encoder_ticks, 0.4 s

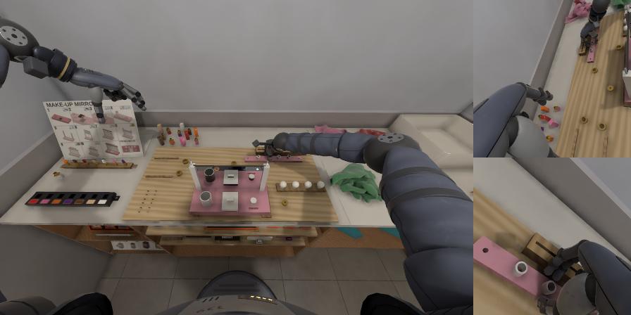R joints 82 25 -117 67 55 -38 71, 688 -165 845, -1 0 -100, 100 0 -1, 31, tips 15 24 124, 24 69 125, 6 70 125, -10 40 66, -22 39 59. L joints 105 66 -87 83 114 -75 -32, 563 356 1183, 0 0 -100, -64 77 0, 96, tips 16 13 123, 24 -106 124, 6 -106 125, -10 -40 66, -21 -39 59. Torso joints 746. Base. Head 0 48. Camera 129 0 1456, 67 0 -74, 0 -100 0
2985,2328,718,2810,2670,1611,2850,31,15,24,124,24,69,125,6,70,125,-10,40,66,-22,39,59,3243,2794,1053,2988,3340,1193,1684,96,16,13,123,24,-106,124,6,-106,125,-10,-40,66,-21,-39,59,746,0,0,2048,2049,2594

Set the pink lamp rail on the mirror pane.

2985,2328,718,2810,2670,1611,2850,17,15,30,124,24,61,125,6,62,125,-10,40,66,-22,39,59,3243,2794,1053,2989,3340,1193,1684,96,16,12,123,24,-105,124,7,-106,125,-10,-40,66,-21,-39,59,746,0,0,2048,2049,2594
